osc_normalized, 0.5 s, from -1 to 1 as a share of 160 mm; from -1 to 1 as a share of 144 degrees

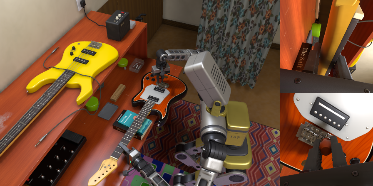R 354 -377 103, 2 5 -100, 91 42 4, 17. L 518 145 85, 78 -63 -1, -2 -5 100, 22. Base. Camera 263 916 1368, 12 -67 -73, -99 -15 -3

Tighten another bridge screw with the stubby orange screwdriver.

[0.014, -0.005, -0.001, 0.008, 0.022, -0.432, 0.82, 0.000, 0.000, 0.000, 0.000, 0.000, 0.000, 1.00, 0.000, 0.000, 0.000]
